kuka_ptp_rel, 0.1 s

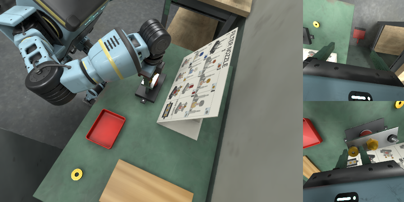R joints 144 33 -87 86 -76 104 -125, 565 -183 140, 1 0 -100, 1 100 0, 35. L joints 159 43 -95 99 -63 104 -122, 487 221 197, 0 0 -100, 0 100 0, 110. Torso joints 259. Base. Camera 674 -512 650, -10 43 -90, 90 43 10

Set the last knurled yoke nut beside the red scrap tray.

R: PTP_REL {A1 0.30, A2 -0.15, A3 -0.53, A4 -0.35, A5 0.38, A6 -0.18, A7 11.84}
L: PTP_REL {A1 -0.01, A2 -0.04, A3 -0.01, A4 -0.10, A5 -0.01, A6 0.02, A7 -0.06}
